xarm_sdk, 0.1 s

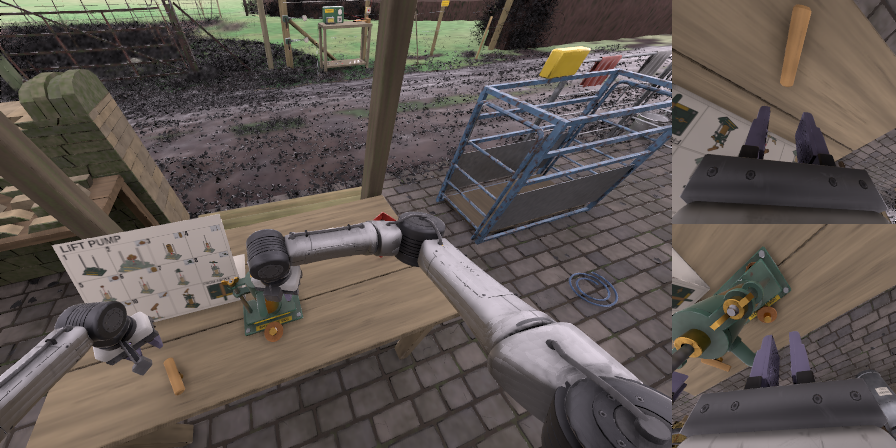R 504 -135 983, 5 -5 -100, -75 -67 0, 16. L 657 187 884, 0 0 -100, -2 100 0, 34. Base. Camera 219 -53 1520, 50 -45 -74, -66 -75 0
right.set_servo_cartesian([504.3, -135.2, 983.3, -179.9, -4.2, -48.3])
right.set_gripper_position(148)
left.set_servo_cartesian([657.3, 187.3, 884.0, -179.7, 0.1, -179.0])
left.set_gripper_position(305)
base.move(0.0, 0.0, 0.0)

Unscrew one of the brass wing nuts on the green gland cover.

right.set_servo_cartesian([518.6, -140.0, 1008.4, -180.0, -0.1, -66.3])
left.set_servo_cartesian([656.9, 187.6, 884.1, -179.8, 0.0, -179.0])
base.move(0.1, 0.1, 0.0)
